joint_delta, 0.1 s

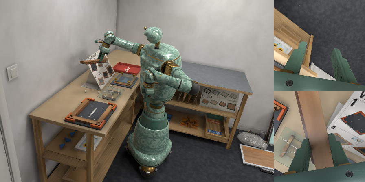R joints 111 43 -76 111 -142 133 16, 496 -203 302, 33 -8 -94, 0 -100 9, 33. L joints 105 86 -81 121 143 -128 67, 371 409 208, 1 0 -100, 25 97 1, 46. Torso joints 302. Base. Camera 1093 1547 978, -44 -78 -46, -89 44 9

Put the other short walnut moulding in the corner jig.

R502386441450494474676467 L510500484499493508494500 T502 B500500500
